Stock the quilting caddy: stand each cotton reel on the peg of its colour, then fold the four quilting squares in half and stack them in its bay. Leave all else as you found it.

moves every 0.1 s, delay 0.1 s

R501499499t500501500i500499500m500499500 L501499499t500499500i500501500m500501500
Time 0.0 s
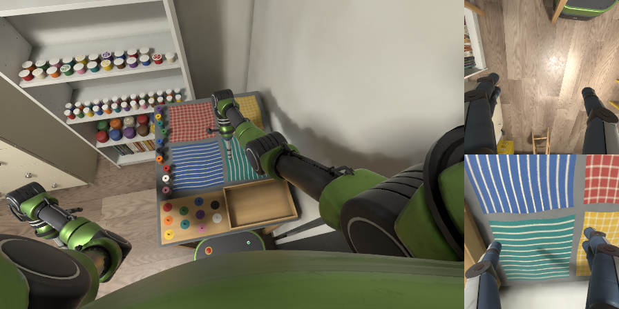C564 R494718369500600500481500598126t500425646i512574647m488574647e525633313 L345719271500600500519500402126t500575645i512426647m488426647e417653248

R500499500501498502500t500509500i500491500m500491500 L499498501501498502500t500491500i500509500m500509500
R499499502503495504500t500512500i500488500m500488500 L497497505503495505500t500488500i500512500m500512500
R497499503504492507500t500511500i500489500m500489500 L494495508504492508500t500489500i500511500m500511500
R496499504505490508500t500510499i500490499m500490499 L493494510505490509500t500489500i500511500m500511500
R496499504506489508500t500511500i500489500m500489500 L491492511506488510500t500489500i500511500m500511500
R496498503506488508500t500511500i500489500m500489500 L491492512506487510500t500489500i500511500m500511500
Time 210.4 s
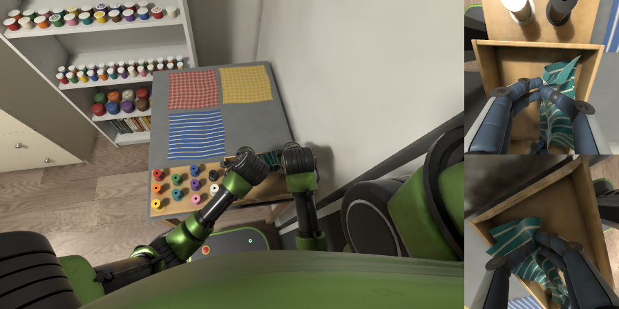C564 R544685322500600499477500403000t500488644i512499646m488499646e552650223 L507685317500600500492500600000t500506641i512493644m488494644e449654244

R503517484 L501519483
R502516486 L501517486
R502513489 L501514488
R502510492 L500511491
R501507495
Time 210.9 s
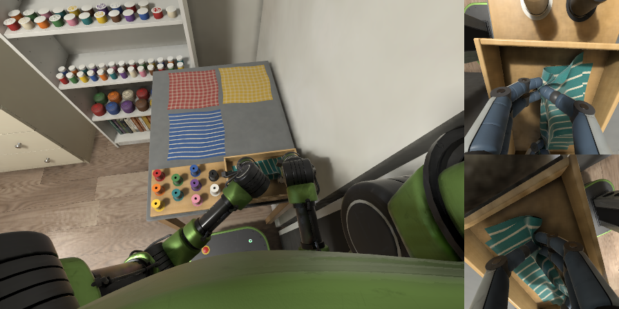C564 R545692316500600499477500403000t500488644i512499646m488499646e553646215 L508692311500600500492500600000t500506641i512493644m488494644e445655239

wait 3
R501500499
hold
R500500499500500500500
hold
R499500500 L499501499
R500500500
Rt500527484i500479487m500479487 Lt500485492i500513494m500513494
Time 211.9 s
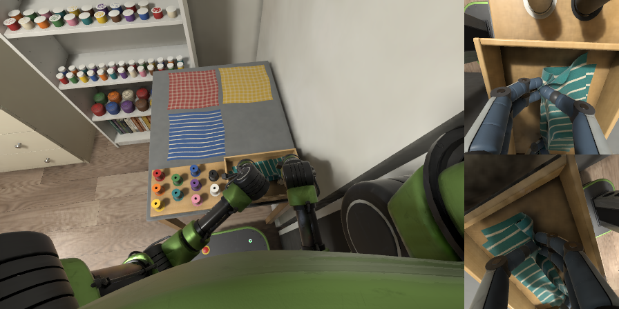C564 R545693316500600500477500403000t500488644i512499646m488499646e553646214 L508693311500600500492500600000t500506641i512493644m488494644e445655239

Rt500517492i500492494m500492494 Lt500494498i500505498m500505498
Rt500501499i500510499m500510499 Lt500507502i500494501m500493501
Rt500493502i500517501m500519501 Lt500514504i500488502m500488502
Rt500490502i500520501m500519501 Lt500515504i500487502m500487502
Ri500515502 Lt500510503i500491502m500491502
Rt500496501i500507501m500506501 Li500497501m500497501
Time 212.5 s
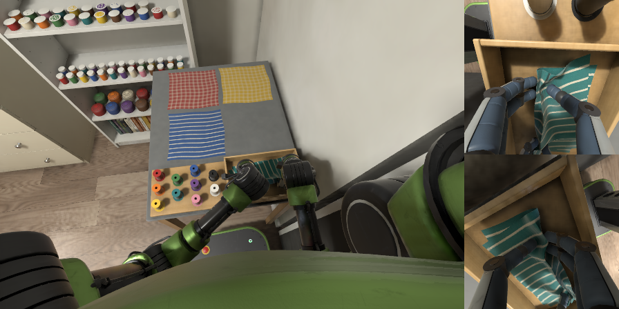C564 R545693316500600500477500403020t500481645i512517646m488518646e553646214 L507693311499600500492500600021t500519645i512482646m488482646e445655239

Rm500501500 Lt500501500
Rm500499500
R500499499i500499500 L500498499t500499500
R501497498 L500496498
R501494495 L500493496
R501491492 L501491493
R501489489 L501489490
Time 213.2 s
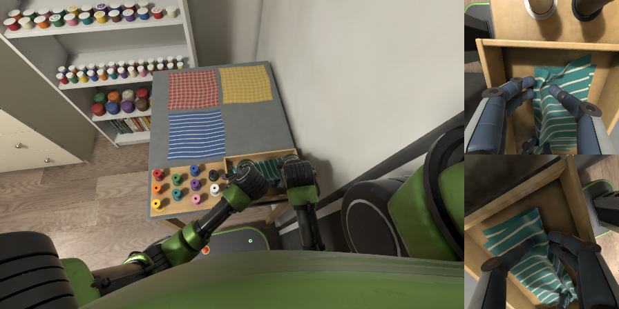C564 R546692315500600500477500403022t500480646i512519647m488519647e553646213 L508692310499600500492500600021t500519646i512481647m488482647e445655239

R501487488 L502488488
R501486487 L501487487
R501484488 L501485487
R501483488 L501483488
R501481491t500494500i500507500m500506500 L501480491t500506500i500494500m500494500
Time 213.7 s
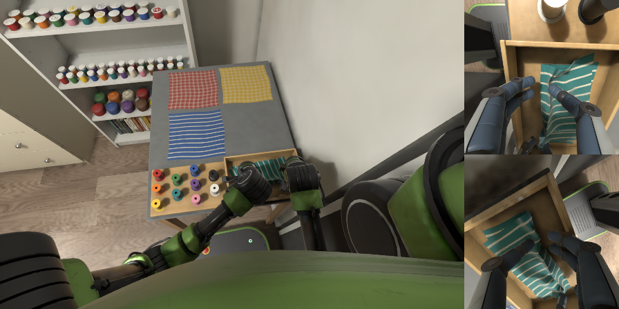C564 R546687311500600500477500403022t500480646i512518647m488519647e554644210 L508688306500600500492500600021t500519646i512481647m488482647e444655238

R501479495 L500478495t500507500m500493500
R500476501i500506500 L500476501t500506500m500495500
R498473509t500491500i500509500m500509500 L498474509t500510500i500490500m500490500
R497475513m500508500 L498475513i500492500
R498483510 L498483511
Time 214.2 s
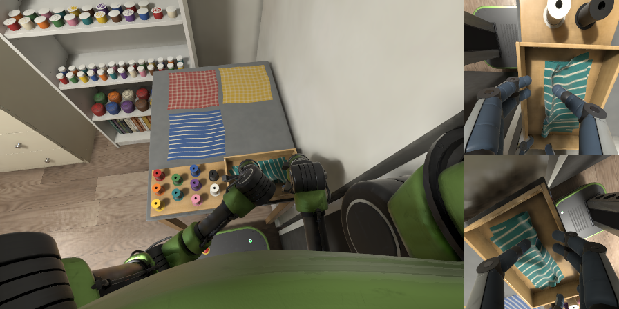C564 R546679310500600500477500403035t500473646i512526647m488525647e554644210 L508679305500600500492500600035t500527646i512475647m488475647e446655240

R499491505 L498491506
hold
hold
hold
hold
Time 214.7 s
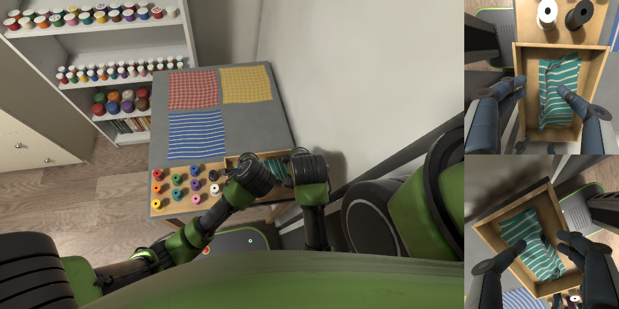C564 R546674312500600500477500403047t500467646i512531647m488532647e553646215 L508674308500600500492500600048t500533646i512469647m488468647e448655241

hold
L500500500
R500500500 L501501500
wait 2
R499500500
hold
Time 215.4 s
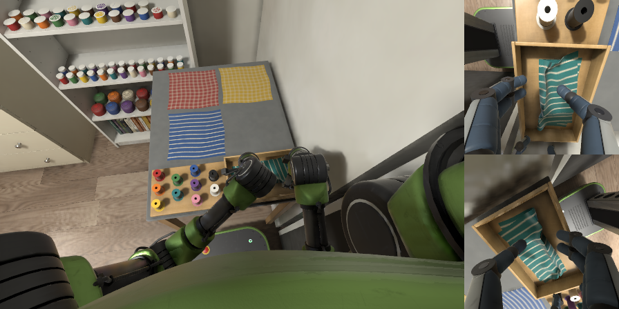C564 R546675313500600500477500403047t500467646i512531647m488532647e553646215 L508675308499600500492500600048t500533646i512469647m488468647e449655242

hold
R500501502t500503500i500497500m500497500 L500500501t500497500i500503500m500503500
R499502504t500512500i500489500m500489500 L499502504t500488500i500511500m500511500
R499504508t500513500i500488500m500488500 L499504508t500487500i500512500m500512500
R499505512t500506500i500496500m500495500 L499506512t500494500i500504500m500505500
R499507516t500510497i500492498m500492498 L499508515t500492497i500507498m500507498
R498508518t500503500i500496500m500496500 L499509518t500497500i500504500m500504500
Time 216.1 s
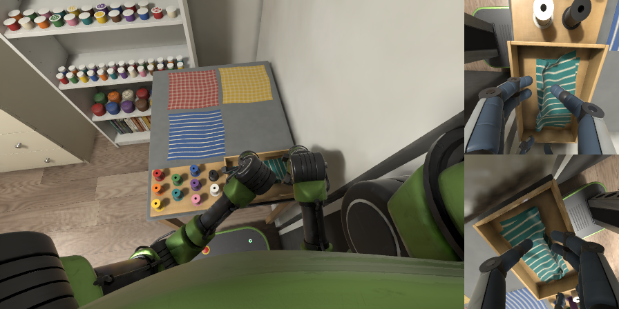C564 R546676315500600499477499403027t500478646i512522647m488522647e552647217 L508676310499600500492500600027t500522646i512478647m488478647e449654243

R498509519t500510497i500493498m500493498 L499509519501500499500t500491497i500507498m500506498
R498510520t500518492i500486495m500486495 L499509519t500484494i500512496m500512496
R498510520501500499500t500498501i500500501m500500501 L499510519t500501501i500500501m500501501
R498510519i500503502m500503502 L499512518m500498502
R498513517 L499514515
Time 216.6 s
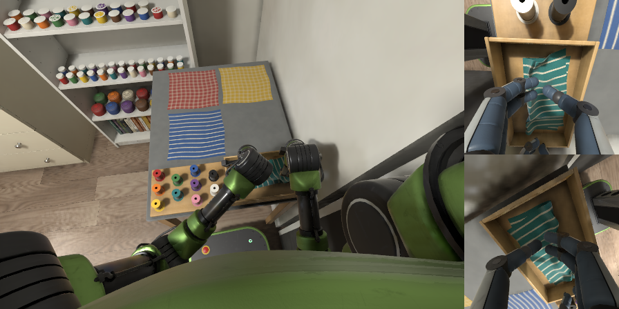C564 R545680323500600500477500403001t500493641i512511644m488511644e551650225 L508680318500600500492500600005t500510642i512488644m488487644e451654245

R499515514 L499517512
R499518510 L499519508i500499500m500499500
R499520506 L499520504
R499521503 L499521501
R499521500 L500521498
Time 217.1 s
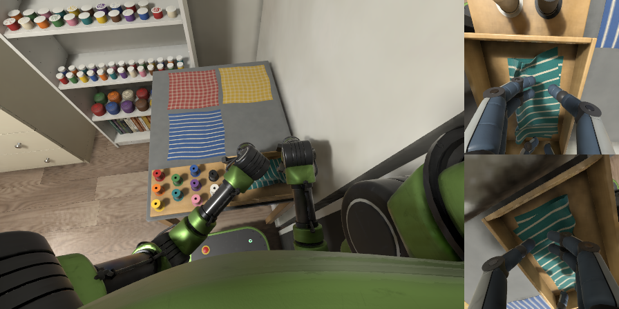C564 R545686329501600500477500403019t500481646i512517647m488517647e551652229 L508687323500600500492500600020t500519646i512482647m488482647e451654246

R500519494 L501517493
R501515489 L501512486
R502509483 L502507481
R503504479 L502503478
R503501477 L503500477
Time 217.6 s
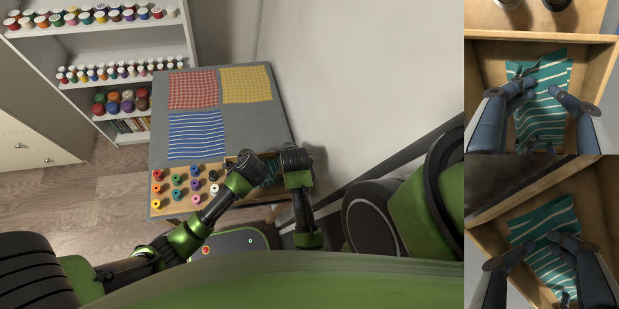C564 R545693327501600500477500403019t500481646i512517647m488517647e551650225 L508693320500600500492500600020t500519646i512482647m488482647e449654243

R503499476 L503500476
R503499476 L503499477
R503498477 L503499477
R503495479 L502495480
R502491482 L502489484
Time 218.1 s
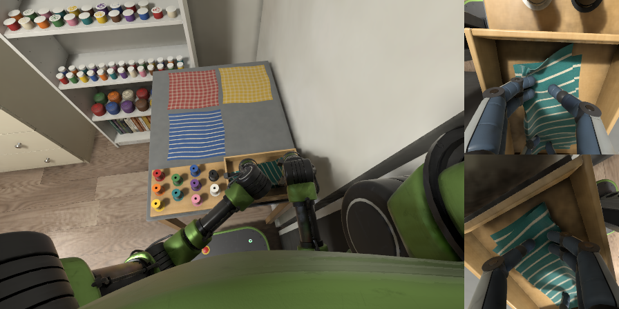C564 R547694318501600500477501403019t500481646i512517647m488517647e552646215 L510694311500600501492500600020t500519646i512482647m488482647e446655240

R501485488 L501483489
R500481493 L501480494
R500479499 L500479500
R499478503 L499478504
R499478505 L498478506
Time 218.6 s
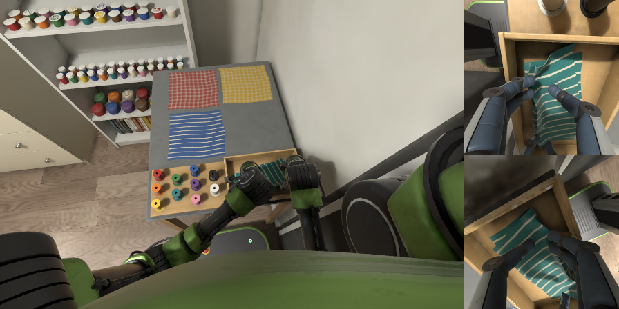C564 R547687313501600500477500403019t500481646i512517647m488517647e552645212 L510687307500600500492500600020t500519646i512482647m488482647e446655240

R498477507 L498478507
R498478507 L498479507
R498478507 L499479507
R499480506 L499480506
R499481505 L499482505
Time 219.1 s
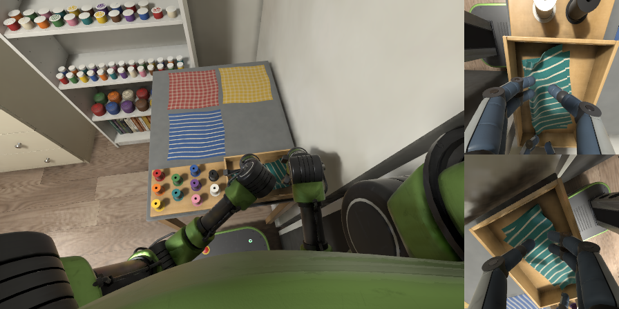C564 R547679316501600500477500403019t500481646i512517647m488517647e552647216 L510679310500600500492500600020t500519646i512482647m488482647e448655242

R499485504 L499486504
R499489503 L499489503
R499493502 L499493502
L499496500
hold
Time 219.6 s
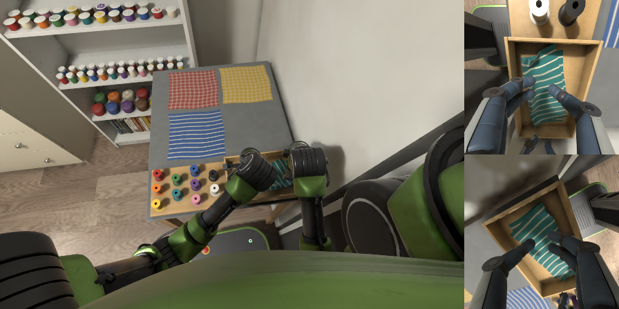C564 R547674318501600500477500403019t500481646i512517647m488517647e552649220 L510674312500600500492500600020t500519646i512482647m488482647e451654244

hold
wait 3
L498503500
L496507501
L493513502
L491517503
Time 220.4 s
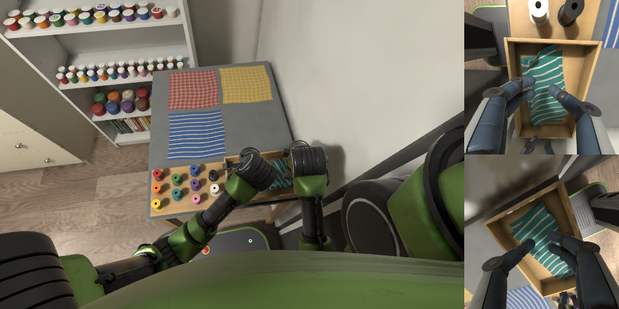C564 R547673318501600500477500403019t500481646i512517647m488517647e551649221 L509674312500600500492500600020t500519646i512482647m488482647e450654244

L489522504
L487526505
L486529505
L488529504
L491528503
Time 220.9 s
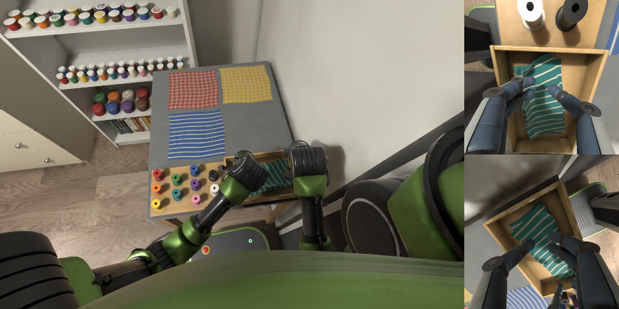C564 R547673318501600500477500403019t500481646i512517647m488517647e552649221 L505683314500600500492500600020t500519646i512482647m488482647e446655241

L495526501
L498521500
L499516499
L500510499
hold
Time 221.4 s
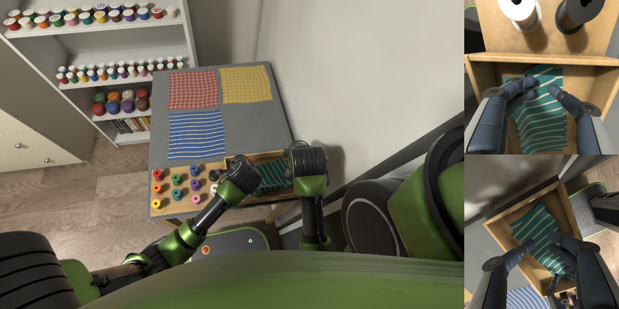C564 R547673318501600500477500403019t500481646i512517647m488517647e552649221 L503693315500600500492500600020t500519646i512482647m488482647e444655238

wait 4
L499500500
hold
L499501500
hold
L500501499
hold
L500501500
L500501502
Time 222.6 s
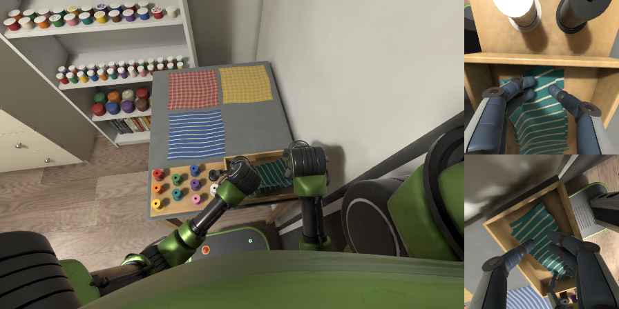C564 R547673318501600500477500403019t500481646i512517647m488517647e552649221 L503695315500600500492500600020t500519646i512482647m488482647e443655238

L500501504
L500501505t500501500
L500500506
L500500506
L500501506t500501500
